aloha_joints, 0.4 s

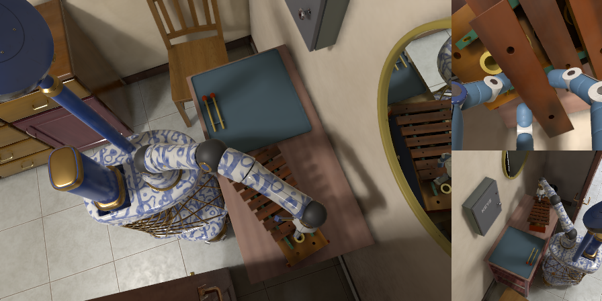R joints 26 47 -26 64 20 74 -92, 508 -363 204, 0 2 -100, 74 67 1, 38, tips 0 -25 145, 28 16 147, -22 9 145. Torso joints 547. Base. Camera 340 -438 1400, -1 33 -94, 95 -30 -11
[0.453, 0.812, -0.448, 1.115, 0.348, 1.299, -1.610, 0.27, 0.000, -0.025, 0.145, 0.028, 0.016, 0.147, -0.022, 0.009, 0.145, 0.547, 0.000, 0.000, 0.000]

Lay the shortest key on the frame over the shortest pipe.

[0.574, 0.900, -0.423, 0.997, 0.357, 1.318, -1.706, 0.16, 0.000, -0.021, 0.144, 0.017, 0.008, 0.143, -0.016, 0.009, 0.143, 0.547, 0.000, 0.000, 0.000]
